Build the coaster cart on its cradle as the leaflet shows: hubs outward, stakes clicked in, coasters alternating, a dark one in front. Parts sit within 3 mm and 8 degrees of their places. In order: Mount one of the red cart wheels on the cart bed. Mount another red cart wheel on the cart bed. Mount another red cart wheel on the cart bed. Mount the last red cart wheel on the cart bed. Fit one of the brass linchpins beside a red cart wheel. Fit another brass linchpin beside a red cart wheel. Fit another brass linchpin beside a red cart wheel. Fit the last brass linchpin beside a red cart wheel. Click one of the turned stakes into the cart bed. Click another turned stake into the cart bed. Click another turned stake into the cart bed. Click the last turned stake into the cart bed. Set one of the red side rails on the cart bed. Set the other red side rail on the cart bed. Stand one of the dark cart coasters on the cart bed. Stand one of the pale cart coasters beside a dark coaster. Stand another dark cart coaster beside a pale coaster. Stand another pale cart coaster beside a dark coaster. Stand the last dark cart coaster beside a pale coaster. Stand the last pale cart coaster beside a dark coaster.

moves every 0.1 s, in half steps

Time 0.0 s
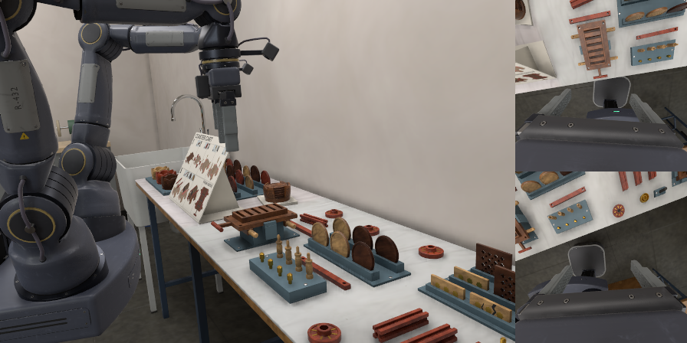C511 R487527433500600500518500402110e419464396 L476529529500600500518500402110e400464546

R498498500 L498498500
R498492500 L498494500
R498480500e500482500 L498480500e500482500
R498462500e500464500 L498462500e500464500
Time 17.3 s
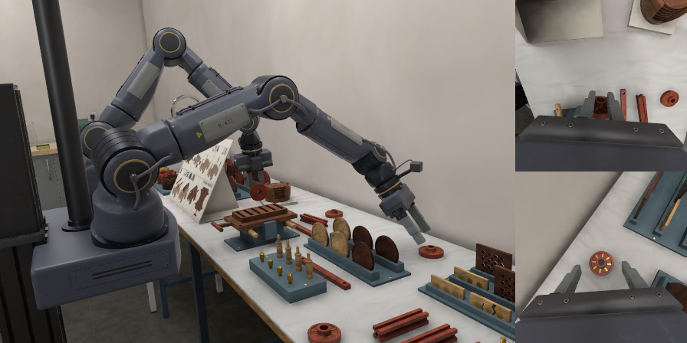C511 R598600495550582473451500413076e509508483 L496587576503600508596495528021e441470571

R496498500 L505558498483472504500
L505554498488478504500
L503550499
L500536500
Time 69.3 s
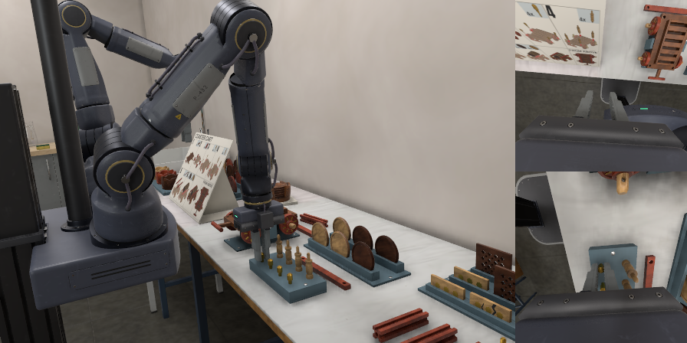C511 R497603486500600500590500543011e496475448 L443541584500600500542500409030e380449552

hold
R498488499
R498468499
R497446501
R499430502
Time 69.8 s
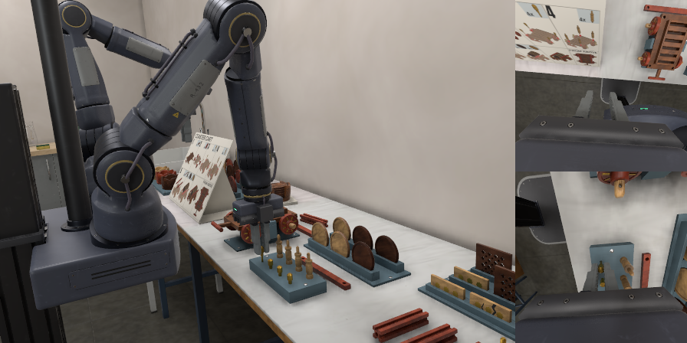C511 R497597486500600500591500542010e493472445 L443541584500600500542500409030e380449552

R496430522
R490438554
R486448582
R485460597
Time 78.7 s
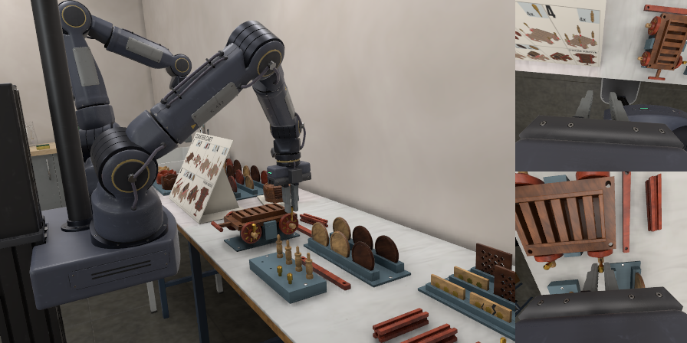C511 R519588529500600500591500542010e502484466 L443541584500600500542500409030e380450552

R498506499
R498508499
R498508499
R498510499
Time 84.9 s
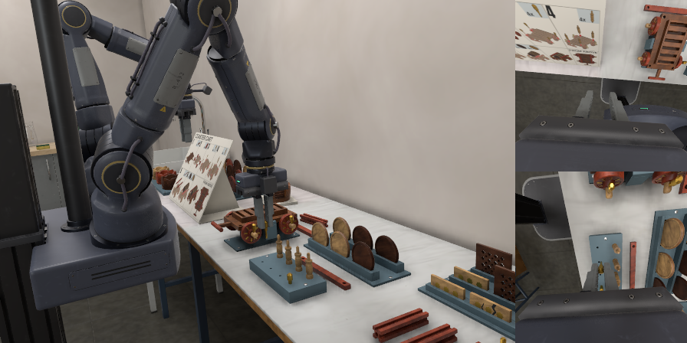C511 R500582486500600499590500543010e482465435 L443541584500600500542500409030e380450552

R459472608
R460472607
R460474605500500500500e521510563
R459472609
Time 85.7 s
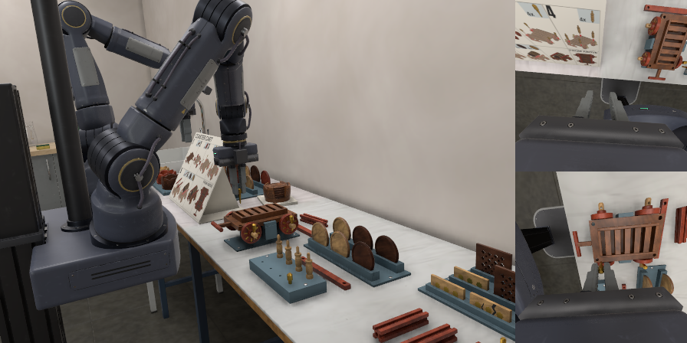C511 R484572531500600499591500542010e488469465 L443541584500600500542500409030e380450552

R461510609
R463528604
R468550591
R474564569
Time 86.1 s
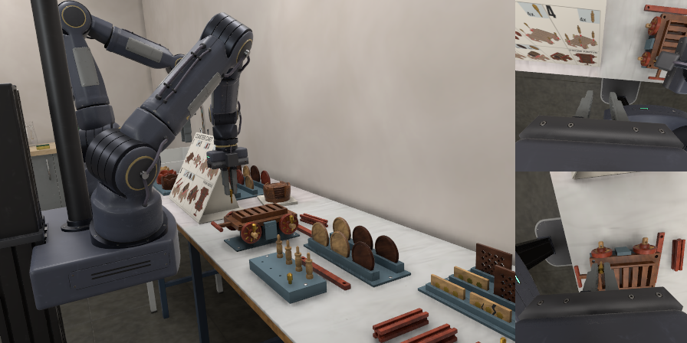C511 R476580552500600499591500542010e488477485 L443541584500600500542500409030e380450552

R487566536
R495550513
R500524500
hold
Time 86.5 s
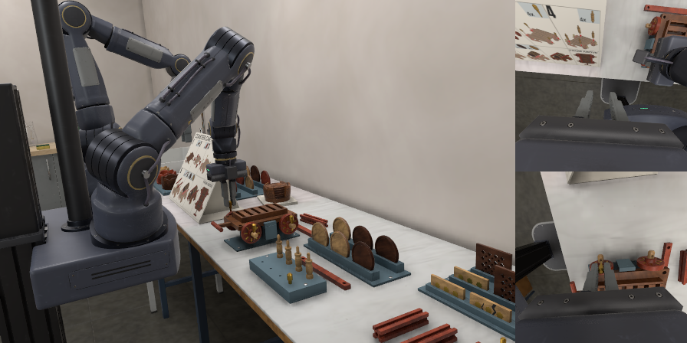C511 R475588555500600500591500542010e488483494 L443541584500600500542500409030e380450552

hold
hold
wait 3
R500500496
hold
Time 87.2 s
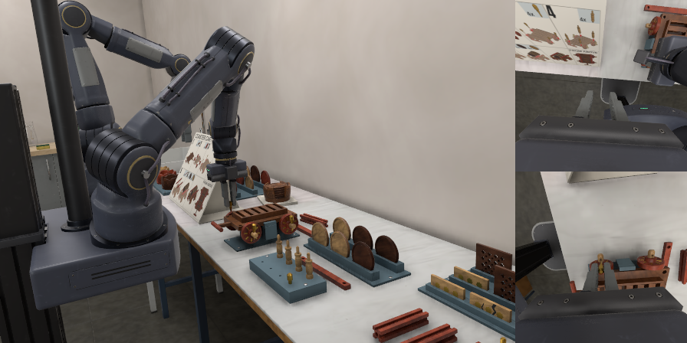C511 R475588555500600500591500542010e488483493 L443541584500600500542500409030e380450552

hold
hold
R498500499
R497502501
R497506501e507510505
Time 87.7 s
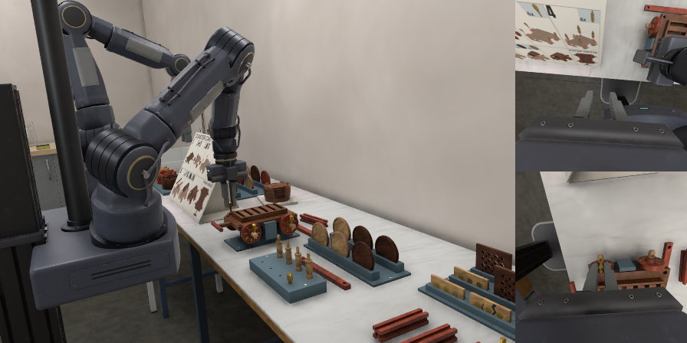C511 R475589555500600500591500542010e488483494 L443541584500600500542500409030e380450552

R498510499
R499512497
R499512497
R499516497
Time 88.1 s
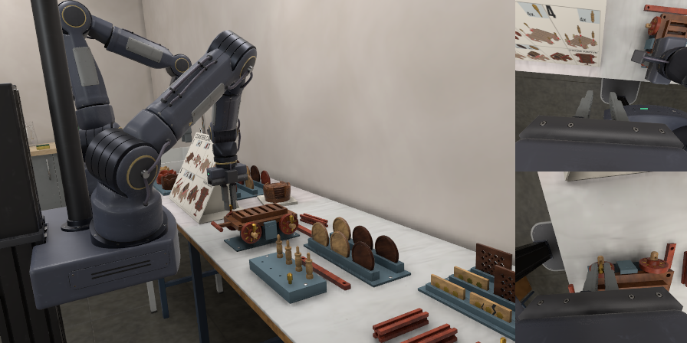C511 R475591555500600500591500542010e489485494 L443541584500600500542500409030e380449552

R499520497
R499518497
R498510499
R498504499
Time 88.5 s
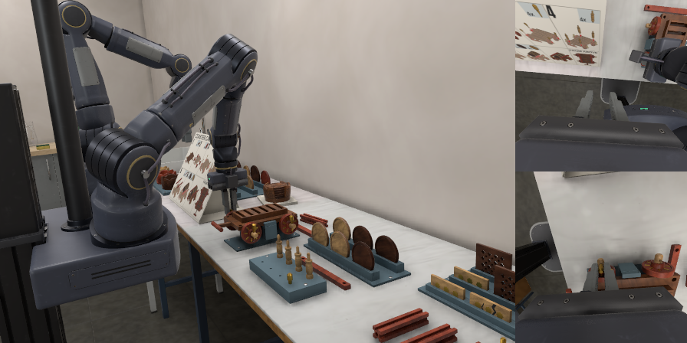C511 R475595555500600500591500542010e489486496 L443541584500600500542500409030e380449552

hold
hold
R499500497500500500516
hold
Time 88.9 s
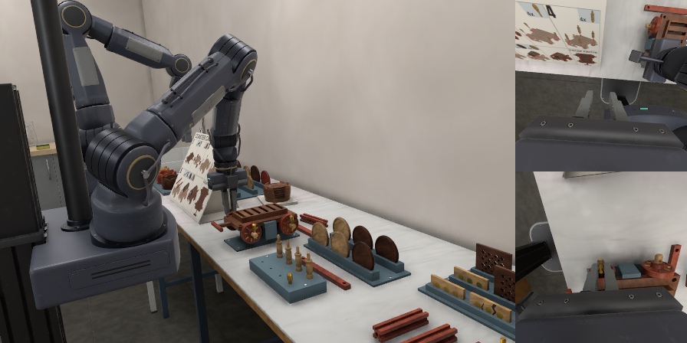C511 R475595555500600500591500542010e489486496 L443541584500600500542500409030e380449552

hold
hold
hold
hold
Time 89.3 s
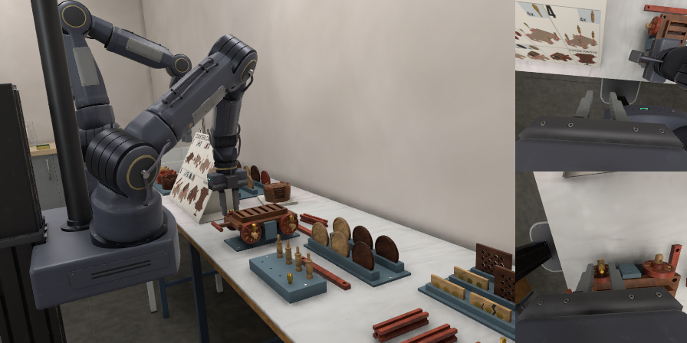C511 R475595555500600499591500542026e489486496 L443541584500600500542500409030e380449552

R501488498
R501472498
R502454490
R507442475
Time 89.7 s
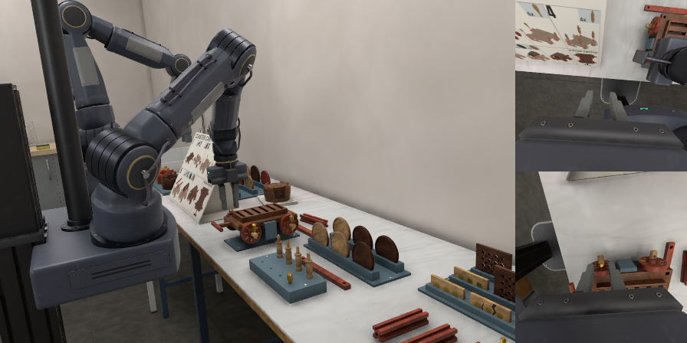C511 R476589554500600499591500542026e489484494 L443541584500600500542500409030e380449552

R517450451
R528472421
R534492399
R537498392
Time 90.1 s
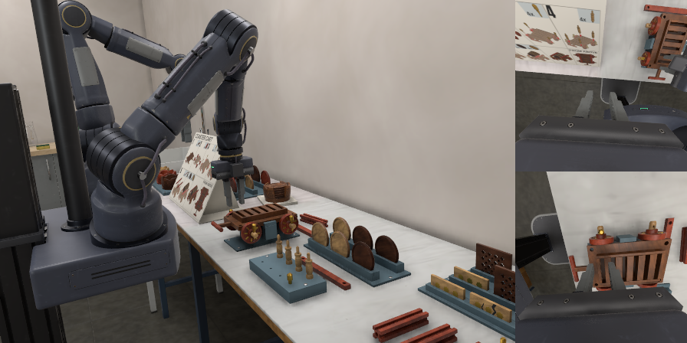C511 R481584538500600500591500542026e490476480 L443541584500600500542500409030e380449552

R536498394
R538500395
R537500396e504484412
R536498398e498486414
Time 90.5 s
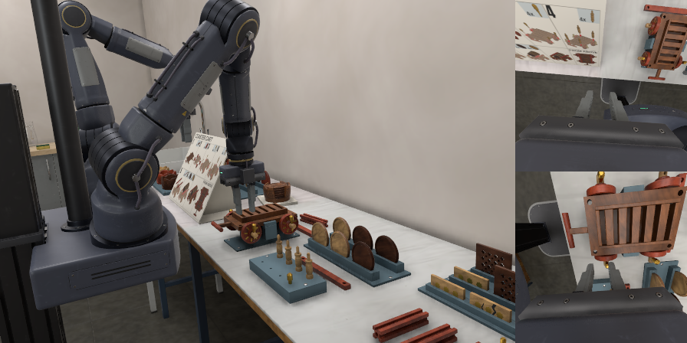C511 R489584517500600500591500542026e491471462 L443541584500600500542500409030e380450552

R535498396
R535500396
R536500394
R538500395
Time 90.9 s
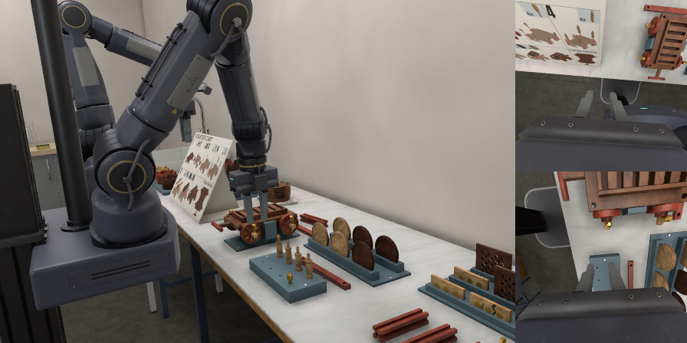C511 R497584495500600500591500542026e488468445 L443541584500600500542500409030e380450552

R537500396
R536500394
R534500398500500500500
R534502398
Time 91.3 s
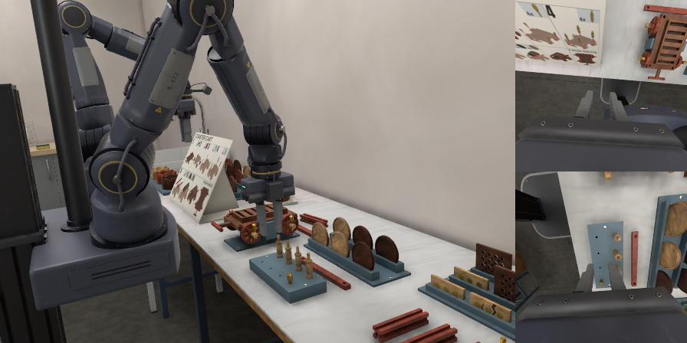C511 R505584474500600500591500542026e481465431 L443541584500600500542500409030e380450552

R536512400
R534526404
R527542423
R515554454
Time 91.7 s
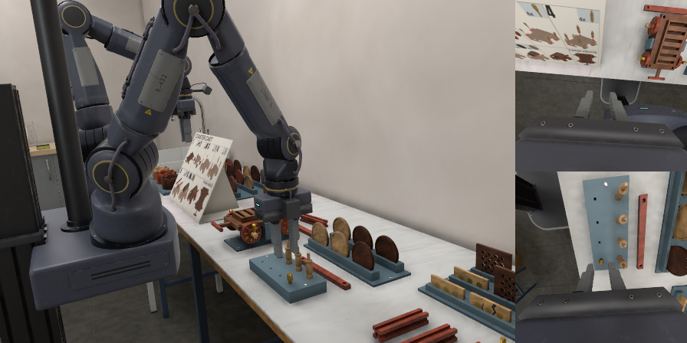C511 R511590456500600500591500542026e480467424 L443541583500600500542500409030e380450552

R505548481
R500524496
hold
hold
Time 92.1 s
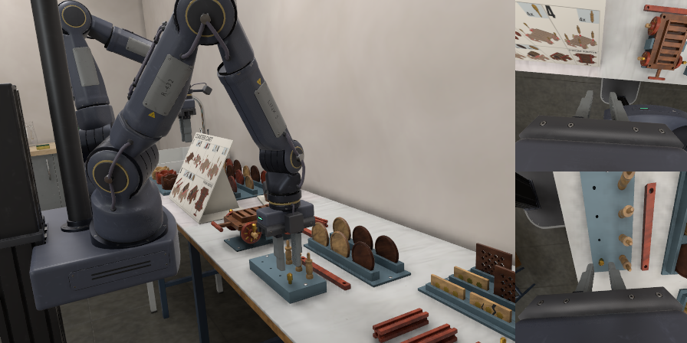C511 R511595455500600500591500542026e484470424 L443541584500600500542500409030e380450552

hold
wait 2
R499500502
hold
hold
